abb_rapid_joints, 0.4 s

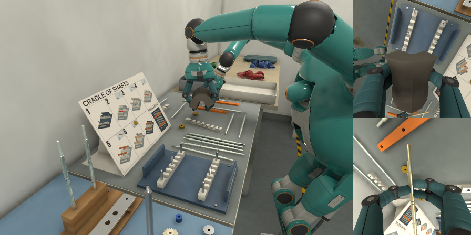R joints 108 78 -101 120 68 -56 -65, 512 -239 100, 40 3 -92, -71 64 -28, 2, tips 0 -11 128, 12 9 129, -12 9 130. L joints 131 58 -108 81 -58 87 41, 534 199 252, -11 4 -99, 99 0 -11, 25, tips 0 22 146, 12 -20 147, -12 -20 147. Torso joints 440. Base. Camera 541 923 554, 9 -90 -43, -99 -11 1
T_ROB_R: MoveAbsJ [107.8,77.9,-101.1,120.3,67.8,-55.6,-65.3], vmax, fine, tool0;
T_ROB_R: g_MoveTo 2.5;
T_ROB_R: Set_thumb [0.0,-10.8,128.4];
T_ROB_R: Set_index [11.5,8.6,129.3];
T_ROB_R: Set_middle [-11.5,8.9,130.3];
T_ROB_L: MoveAbsJ [131.3,58.4,-107.5,80.7,-57.9,86.7,41.0], vmax, fine, tool0;
T_ROB_L: g_MoveTo 25.4;
T_ROB_L: Set_thumb [0.0,22.4,145.8];
T_ROB_L: Set_index [11.5,-20.5,147.0];
T_ROB_L: Set_middle [-11.5,-19.6,146.8];
Set_torso [439.7];
Set_base [0.0,0.0,0.0];

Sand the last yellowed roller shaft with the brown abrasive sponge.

T_ROB_R: MoveAbsJ [112.5,63.2,-101.8,130.2,49.2,-66.2,-68.4], vmax, fine, tool0;
T_ROB_R: g_MoveTo 0.0;
T_ROB_R: Set_thumb [0.0,5.4,116.5];
T_ROB_R: Set_index [11.5,-4.7,121.7];
T_ROB_R: Set_middle [-11.5,-6.2,120.3];
T_ROB_L: MoveAbsJ [123.3,44.8,-105.5,72.2,-48.9,89.8,43.8], vmax, fine, tool0;
T_ROB_L: g_MoveTo 21.4;
T_ROB_L: Set_thumb [0.0,20.3,145.3];
T_ROB_L: Set_index [11.5,-18.3,146.5];
T_ROB_L: Set_middle [-11.5,-17.8,146.3];
Set_base [0.1,0.0,0.0];
